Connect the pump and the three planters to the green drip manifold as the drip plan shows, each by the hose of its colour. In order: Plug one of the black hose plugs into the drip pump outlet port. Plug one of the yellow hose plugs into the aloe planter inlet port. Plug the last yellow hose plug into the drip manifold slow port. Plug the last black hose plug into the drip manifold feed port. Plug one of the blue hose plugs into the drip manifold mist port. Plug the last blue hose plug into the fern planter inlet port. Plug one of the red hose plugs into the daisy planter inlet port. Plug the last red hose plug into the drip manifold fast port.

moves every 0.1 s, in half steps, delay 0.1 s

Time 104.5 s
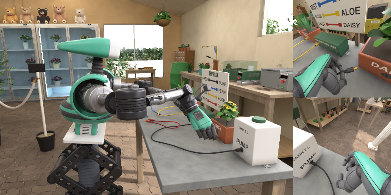C511 R564584457537589526523518404013t517527607i517567608m506543575r490540566l479539560e485531404 L572603551534593485466497406000t518463606i519448608m507455563r490457556l478458551e492551599

L460496563492460508500t502480487i504518486
L462496564492462506500t503478485i505520484e485500535
L464498568492462506500t503477485i505521484e483498536
L466500569492462506500
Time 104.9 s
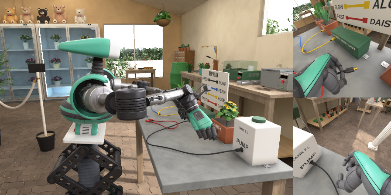C511 R564584456537589526523518404013t517527607i517567608m506543575r490540566l479539560e485532404 L564602565534593489494490401000t518463606i519448608m507455563r490457556l478458551e488552607

L471504569491462504500
L475508569491462504500t503479486i505520485
L489510570493466503500t502483489i504516488m500500499r499499499l500499499
L502512566494472502500t501487493i503513492
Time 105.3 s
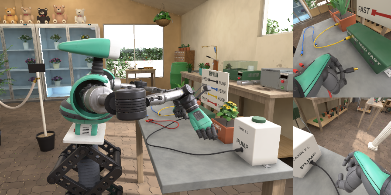C511 R564584456537589526523518404013t517527607i517567608m506543575r490540566l479539560e485532404 L559603577534593491517485403000t518463606i519448608m507455562r490457556l478458551e484554613

L515514546496484502500t501489494i503511493
L523512523e504496494
L517508508m500500501l501501501
Lr500500501
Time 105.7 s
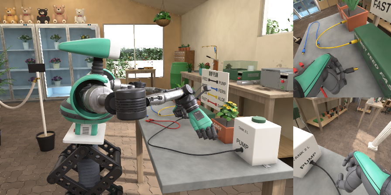C511 R564584457537589526523518404013t517527607i517567608m506543575r490540566l479539560e485531404 L563606586534594493527483405000t518463607i519448608m507455562r489456555l478457550e484554613

hold
L500498500
L503498501
L516496502500496500500
